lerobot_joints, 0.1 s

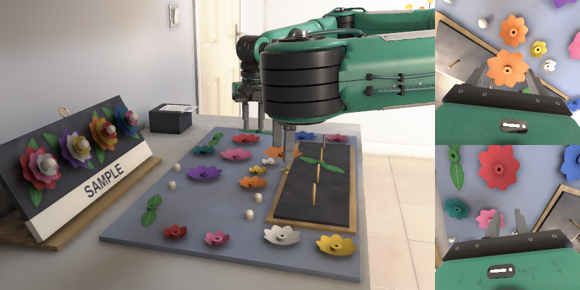R joints 88 35 -94 93 -91 84 -59, 625 -165 87, -1 1 -100, -90 -44 1, 30. L joints 87 26 -92 108 86 -88 106, 513 49 98, 0 1 -100, 41 -91 -1, 81. Torso joints 586. Base. Camera 390 943 418, 28 -90 -33, -96 -29 -2
{"right_j1.pos": 88.0, "right_j2.pos": 35.5, "right_j3.pos": -94.3, "right_j4.pos": 92.6, "right_j5.pos": -91.2, "right_j6.pos": 84.3, "right_j7.pos": -59.2, "right_grip.pos": 27, "left_j1.pos": 86.7, "left_j2.pos": 26.5, "left_j3.pos": -92.0, "left_j4.pos": 108.2, "left_j5.pos": 85.8, "left_j6.pos": -88.0, "left_j7.pos": 105.9, "left_grip.pos": 74, "t1.pos": 586.5, "forward.pos": 0.0, "left.pos": 0.0, "turn_left.pos": 0.0}

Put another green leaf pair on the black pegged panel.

{"right_j1.pos": 87.3, "right_j2.pos": 34.1, "right_j3.pos": -93.9, "right_j4.pos": 83.4, "right_j5.pos": -91.2, "right_j6.pos": 83.8, "right_j7.pos": -61.0, "right_grip.pos": 27, "left_j1.pos": 86.7, "left_j2.pos": 21.8, "left_j3.pos": -91.4, "left_j4.pos": 109.4, "left_j5.pos": 86.2, "left_j6.pos": -89.1, "left_j7.pos": 111.4, "left_grip.pos": 72, "t1.pos": 586.5, "forward.pos": 0.0, "left.pos": -0.1, "turn_left.pos": 0.0}
